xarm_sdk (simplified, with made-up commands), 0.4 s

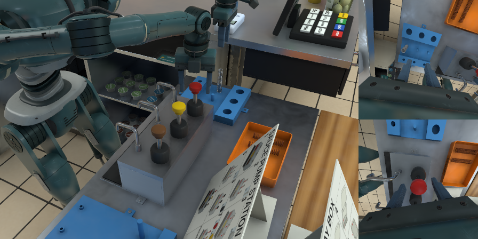R 454 120 1013, 1 -1 -100, 95 32 0, 66. L 450 354 1062, 0 -1 -100, 4 -100 1, 34. Base. Camera 790 -630 1567, -36 69 -63, 89 45 -1
right.set_servo_cartesian([454.1, 120.2, 1013.3, 179.9, 0.8, 108.9])
right.set_gripper_position(514)
left.set_servo_cartesian([449.9, 354.5, 1061.7, 179.7, 0.3, 2.2])
left.set_gripper_position(265)
base.move(0.0, 0.0, 0.0)

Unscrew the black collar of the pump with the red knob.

right.set_servo_cartesian([454.5, 120.2, 960.2, 179.8, 0.7, 103.5])
left.set_servo_cartesian([450.2, 354.3, 1061.5, 179.7, 0.3, 2.2])
base.move(-0.1, 0.0, 0.0)
